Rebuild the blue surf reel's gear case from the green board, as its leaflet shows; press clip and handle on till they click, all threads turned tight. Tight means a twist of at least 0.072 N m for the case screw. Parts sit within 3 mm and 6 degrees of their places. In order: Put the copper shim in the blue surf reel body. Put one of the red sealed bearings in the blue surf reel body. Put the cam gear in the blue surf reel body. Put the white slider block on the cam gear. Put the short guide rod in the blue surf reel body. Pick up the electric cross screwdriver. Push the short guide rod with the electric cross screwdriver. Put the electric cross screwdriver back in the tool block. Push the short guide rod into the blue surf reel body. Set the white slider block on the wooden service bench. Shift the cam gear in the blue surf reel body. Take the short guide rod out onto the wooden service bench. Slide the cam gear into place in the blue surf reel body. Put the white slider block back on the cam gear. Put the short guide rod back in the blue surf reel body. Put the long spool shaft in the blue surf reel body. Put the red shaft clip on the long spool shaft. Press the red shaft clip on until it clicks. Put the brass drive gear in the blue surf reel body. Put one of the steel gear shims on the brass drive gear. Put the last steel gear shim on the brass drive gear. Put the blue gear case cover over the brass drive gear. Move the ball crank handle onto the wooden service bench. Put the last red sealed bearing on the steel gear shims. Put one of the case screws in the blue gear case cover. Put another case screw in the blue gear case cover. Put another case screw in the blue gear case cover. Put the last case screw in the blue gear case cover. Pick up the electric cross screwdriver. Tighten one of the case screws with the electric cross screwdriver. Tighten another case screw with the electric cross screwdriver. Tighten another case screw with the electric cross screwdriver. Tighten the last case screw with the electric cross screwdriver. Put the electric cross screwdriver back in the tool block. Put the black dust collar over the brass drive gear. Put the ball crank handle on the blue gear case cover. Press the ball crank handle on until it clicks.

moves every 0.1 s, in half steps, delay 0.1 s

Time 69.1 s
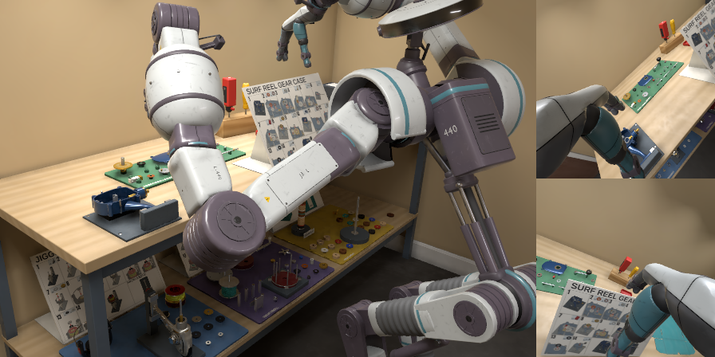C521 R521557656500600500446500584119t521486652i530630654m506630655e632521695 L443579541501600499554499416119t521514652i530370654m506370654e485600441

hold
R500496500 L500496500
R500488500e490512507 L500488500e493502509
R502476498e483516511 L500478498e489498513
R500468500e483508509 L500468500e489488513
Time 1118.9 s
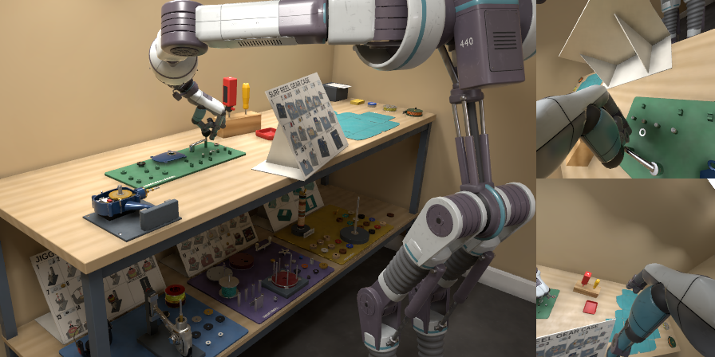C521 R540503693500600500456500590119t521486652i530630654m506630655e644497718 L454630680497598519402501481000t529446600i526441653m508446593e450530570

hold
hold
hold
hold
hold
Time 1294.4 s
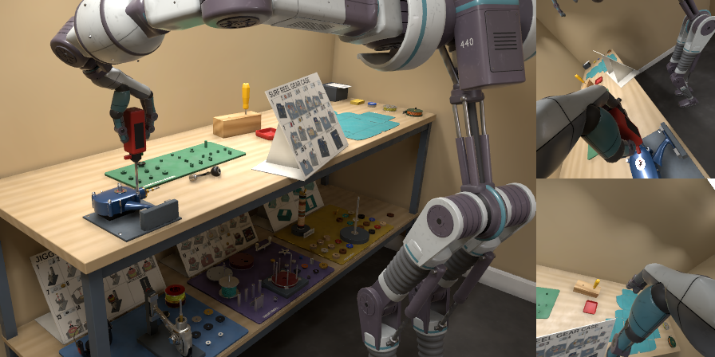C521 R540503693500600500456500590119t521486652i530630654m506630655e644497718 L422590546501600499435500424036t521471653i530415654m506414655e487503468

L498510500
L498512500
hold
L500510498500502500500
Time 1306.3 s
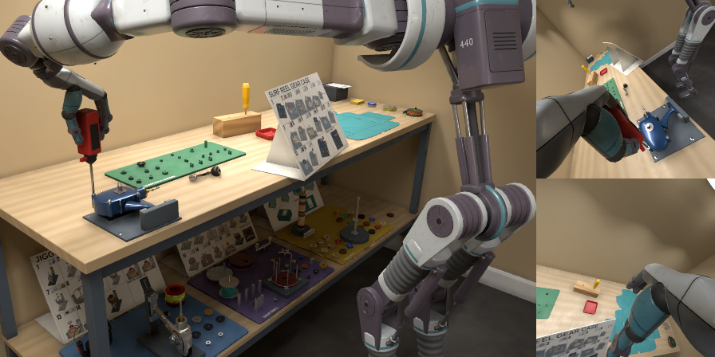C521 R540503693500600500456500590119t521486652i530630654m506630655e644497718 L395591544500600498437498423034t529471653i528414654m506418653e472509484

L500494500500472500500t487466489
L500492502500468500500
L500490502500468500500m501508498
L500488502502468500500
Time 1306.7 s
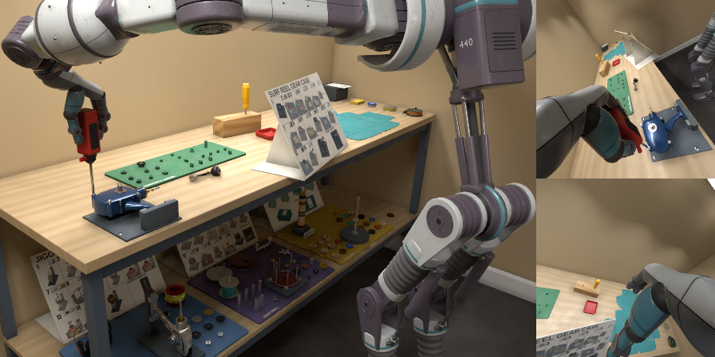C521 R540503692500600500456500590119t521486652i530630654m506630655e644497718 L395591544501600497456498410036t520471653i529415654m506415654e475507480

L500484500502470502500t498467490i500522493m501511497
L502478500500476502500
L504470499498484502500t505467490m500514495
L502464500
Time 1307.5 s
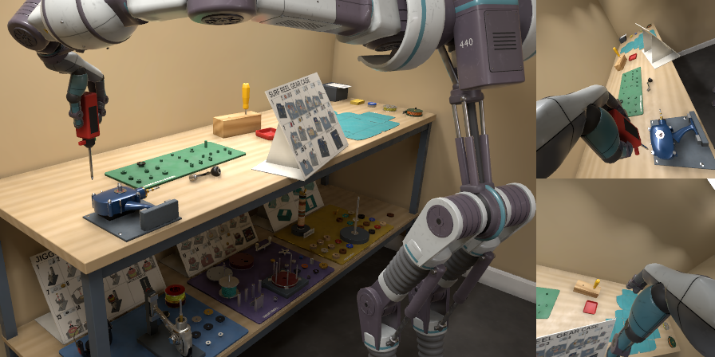C521 R540503693500600500456500590119t521486652i530630654m506630655e644497718 L396580546501600498471499404036t515471653i530417654m507413654e481502474

L532488541498532498500t507466490
L535496544498532498500
L533504543500532498500t508466490
L530512539500532498500
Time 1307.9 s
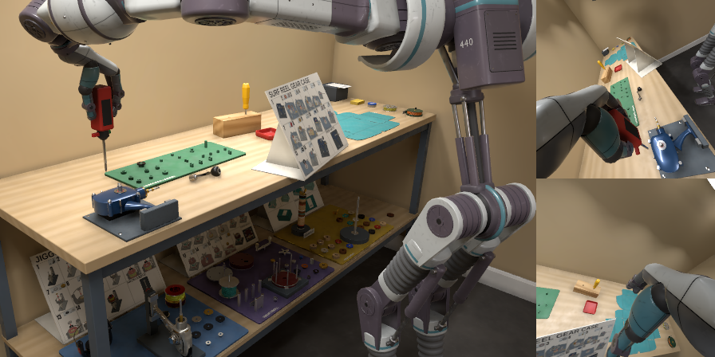C521 R540503693500600500456500590119t521486652i530630654m506630655e644497718 L402578554500600497449498414036t517471653i530417654m507413654e478504477

L524518532500528498500
L516518519500518500500
L508512509500510500500
L502504502
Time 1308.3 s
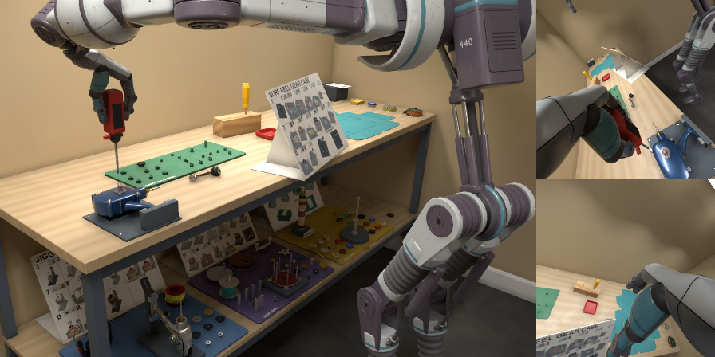C521 R540503693500600500456500590119t521486652i530630654m506630655e644497718 L407582560500600497435498424036t519472653i530417654m507414654e474506481

L500500500
Lt506465489
hold
hold
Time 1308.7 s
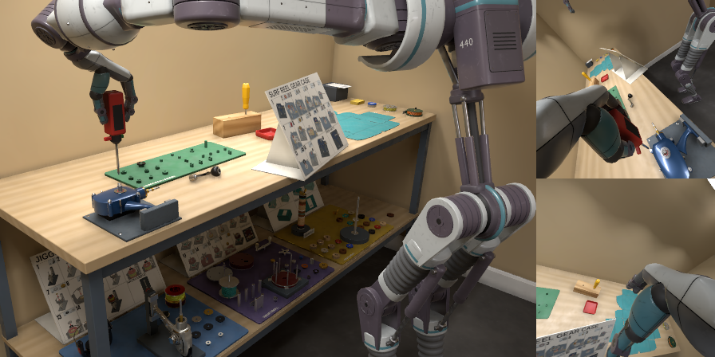C521 R540503693500600500456500590119t521486652i530630654m506630655e644497718 L407583560501600497434498425036t519472653i530416654m507414654e474506482

L502512500498498500500
L502526500496496501500t506465489
L502526500496496501500
L500520500
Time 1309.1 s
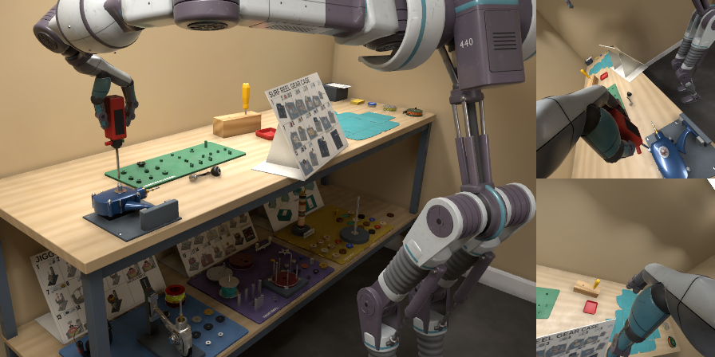C521 R540503693500600500456500590119t521486652i530630654m506630655e644497718 L407587560500600495436497424036t520472653i530416654m507415654e474506482

L500512500
L500508500
hold
L502502500
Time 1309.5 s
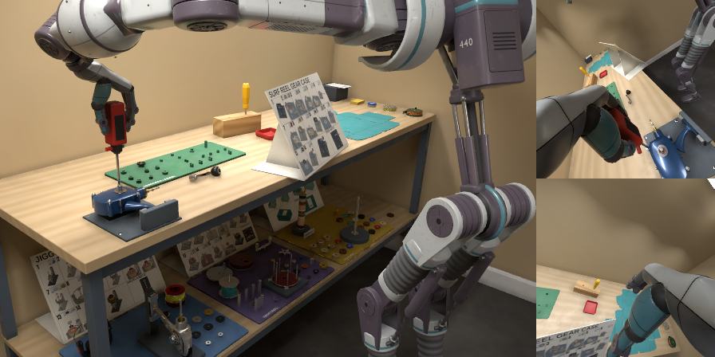C521 R540503693500600500456500590119t521486652i530630654m506630655e644497718 L407590560500600495436496423036t521472653i530416654m507415654e473506483

hold
L500498500t506465489
hold
hold
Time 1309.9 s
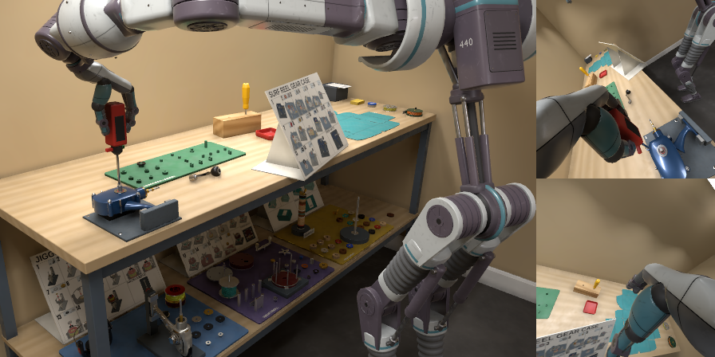C521 R540503693500600500456500590119t521486652i530630654m506630655e644497718 L407590560500600495436496423036t521472653i530416654m507415654e473506483

L500500500
L500502500
hold
hold
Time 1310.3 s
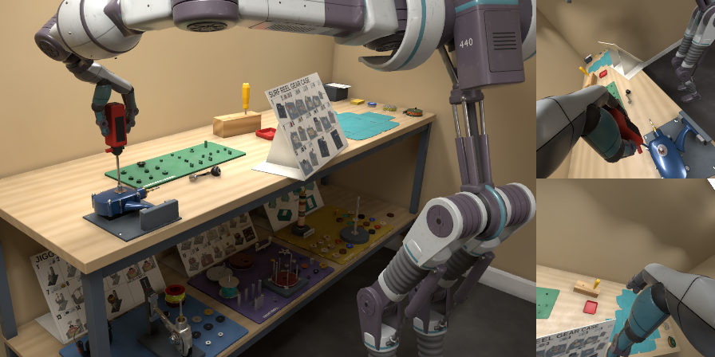C521 R540503693500600500456500590119t521486652i530630654m506630655e644497718 L407590560500600495436496423036t522472653i530416654m507415654e473506483

hold
L502498502
L502500502
hold
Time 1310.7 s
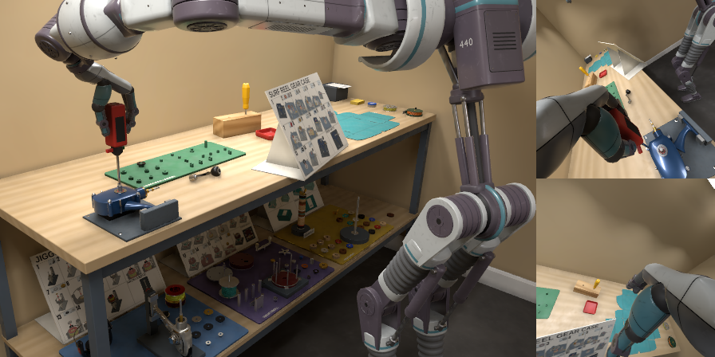C521 R540503693500600500456500590119t521486652i530630654m506630655e644497718 L407591560500600495436496423036t522472653i530416654m507415654e473506483

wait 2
L500504500
L500508498
L500510498500502500500
hold
L500512500
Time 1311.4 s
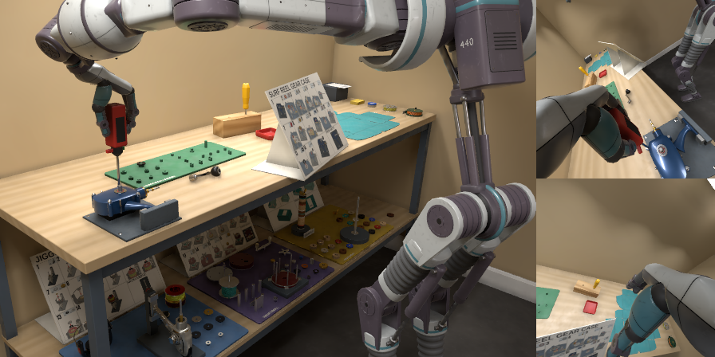C521 R540503693500600500456500590119t521486652i530630654m506630655e644497718 L407591560500600495436496424036t522471653i530416654m507415654e473507483

hold
Lt504466489m499509497
hold
L497512496
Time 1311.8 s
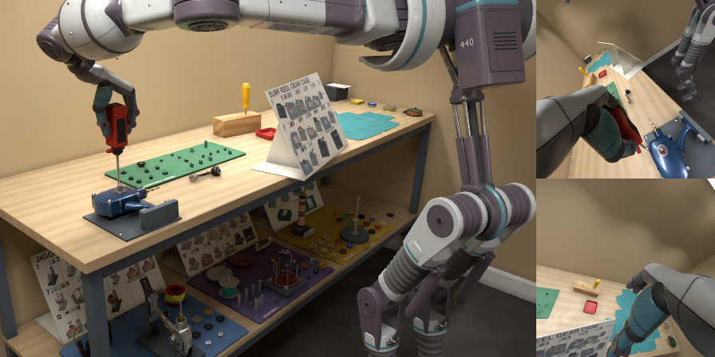C521 R540503693500600500456500590119t521486652i530630654m506630655e645497718 L407591560500600496435496424035t523472653i530416654m506416653e473507483

hold
L496510499498502500500
L498504498
L500504498t502465489
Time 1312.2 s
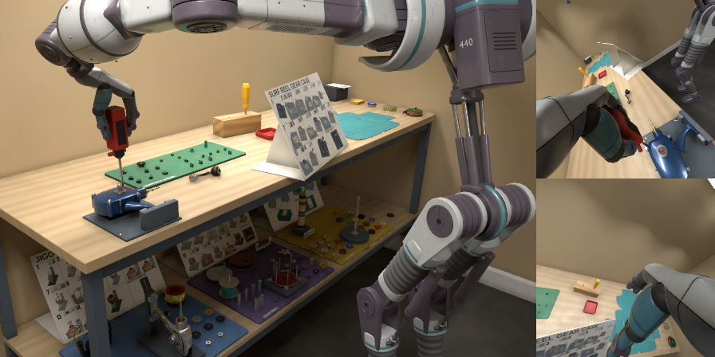C521 R540503693500600500456500590119t521486652i530630654m506630655e644497718 L407593560501600496435498424036t523472653i530416654m505416653e472507484

L500504498
L500504498
L499506496
L497508496
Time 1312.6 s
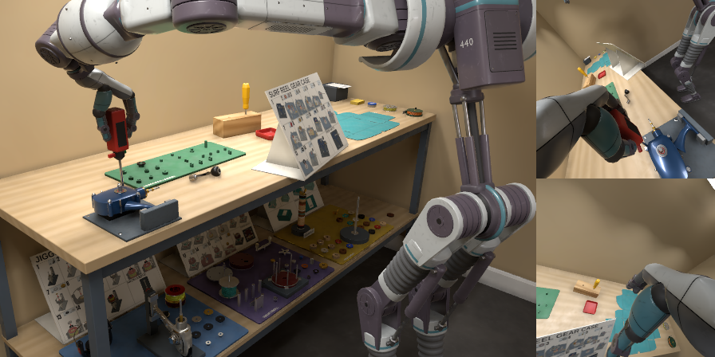C521 R540503693500600500456500590119t521486652i530630654m506630655e644497718 L407594560501600496435498424036t523472653i530416654m505416653e472507484

L497506496
L500506498
L499506496496502503500
L499506496
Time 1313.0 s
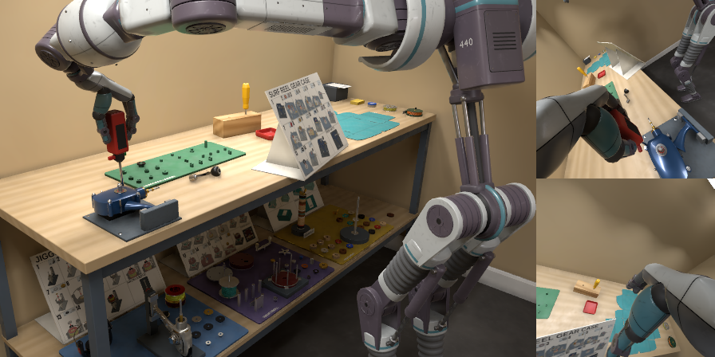C521 R540503693500600500456500590119t521486652i530630654m506630655e644497718 L407596560501600496434498424036t523472653i530416654m505416653e472508484

L497506496
L497508496
L497508496t501465489m501508498
L499508496
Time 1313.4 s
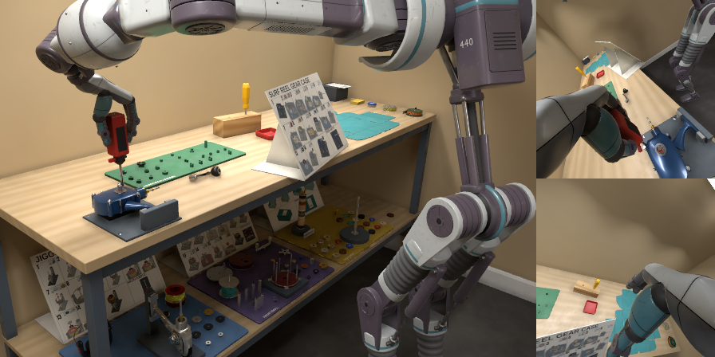C521 R540503693500600500456500590119t521486652i530630654m506630655e644497718 L407597560501600496434498425036t523472653i530416654m505416653e471508485

L499508496
L497504496
L497504496
L497506496498502502500
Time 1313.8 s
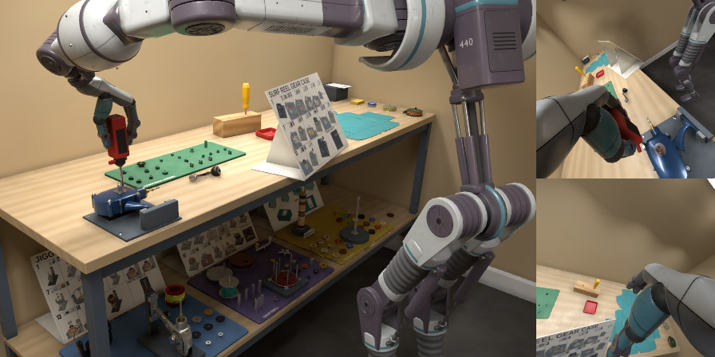C521 R540503693500600500456500590119t521486652i530630654m506630655e644497718 L407598560501600496434498425036t521472653i530416654m506415654e471508485

L497506496
L497508496
L497508496
L497508496
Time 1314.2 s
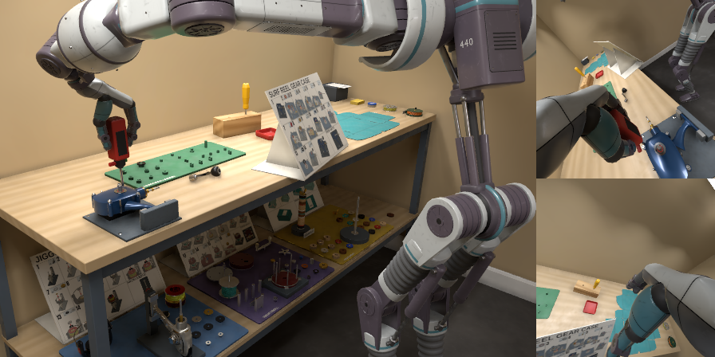C521 R540503693500600500456500590119t521486652i530630654m506630655e644497718 L407600560501600496433498426036t521472653i530416654m506415654e471509486

L497506496
L499506494
L499506494497502505500
L497508496
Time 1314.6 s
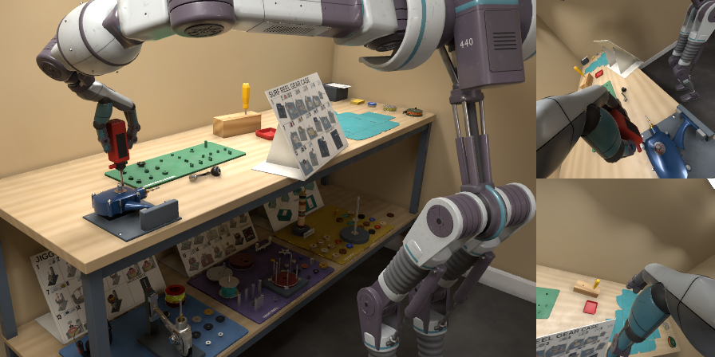C521 R540503693500600500456500590119t521486652i530630654m506630655e644497718 L407602560501600497433498426036t521471653i530416654m506415654e471509486

L497508496
L497506494
L497504494
L497504494
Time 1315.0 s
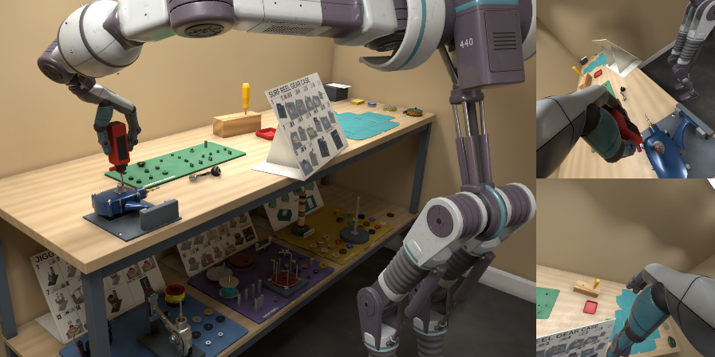C521 R540503693500600500456500590119t521486652i530630654m506630655e644497718 L407603560501600497433498426036t521471653i530416654m506415654e470509486

hold
hold
hold
L497492496
L497482496
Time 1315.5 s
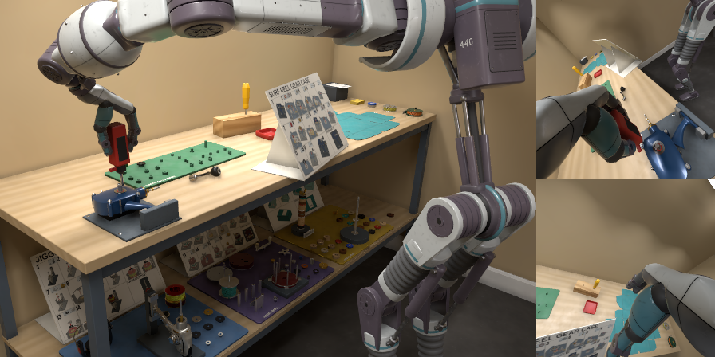C521 R540503693500600500456500590119t521486652i530630654m506630655e644497718 L407603560501600497433498426036t521471653i530416654m506415654e470509486

L497456496
L499434496
L499424496
L500426498
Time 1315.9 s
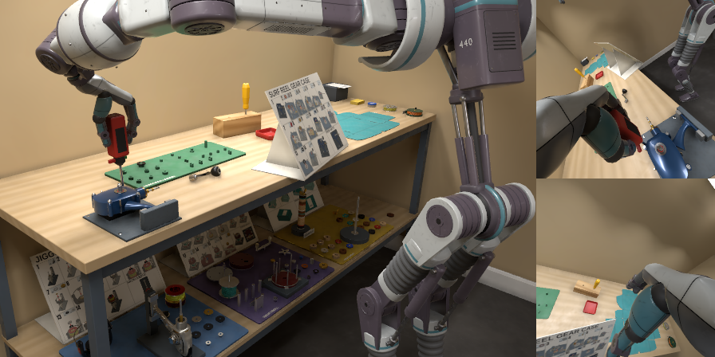C521 R540503693500600500456500590119t521486652i530630654m506630655e644497718 L407596560501600497433498426036t521472653i530416654m506415654e472507484

L498442500494496503500
L496464503494492503500
L496482501496494503500t505465489m500510497
L498490500
